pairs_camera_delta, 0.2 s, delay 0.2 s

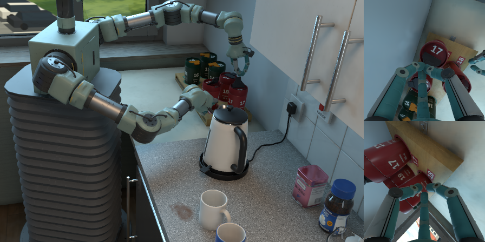R 117 -71 1883, 29 11 95, -93 26 26, 11, tips 0 -13 147, 11 7 147, -11 7 147. L 260 -215 1892, 19 83 53, -38 56 -74, 0, tips 0 4 146, 8 -1 147, 0 -6 145. Base. Camera 1827, 6 -86 -51

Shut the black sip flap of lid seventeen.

R: position x=-1 y=-1 z=+1 rotation rx=-0.1 ry=+0.0 rz=-0.1 thumb thumb_x=+0 thumb_y=+0 thumb_z=+0 index index_x=+0 index_y=+0 index_z=+0 middle middle_x=+0 middle_y=+0 middle_z=+0 | L: position x=-5 y=+23 z=+23 rotation rx=-0.2 ry=+0.1 rz=+0.0 thumb thumb_x=+0 thumb_y=-5 thumb_z=-3 index index_x=-12 index_y=+2 index_z=-6 middle middle_x=+2 middle_y=+8 middle_z=-4 | base forward=+0 left=+0 turn_left=+0.0
